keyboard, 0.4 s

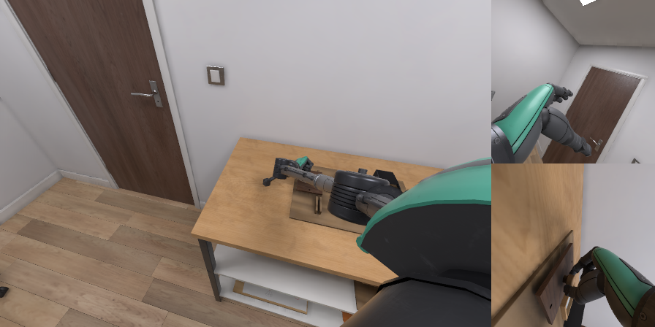R 273 625 623, 77 64 -7, 9 0 100, 10, tips 15 28 125, 15 62 126, 7 44 68, -10 40 60, -21 39 55. L -587 -15 16, 27 15 95, 85 44 -31, 96, tips 15 12 123, 21 -106 124, 4 -106 125, -13 -107 122, -28 -104 102. Base. Head -30 41. Camera 667, 0 66 75, 100 0 0

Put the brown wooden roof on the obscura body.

R> r21 w1 x10 middle 0 0 -2 ring 0 1 -1 little 0 1 -1
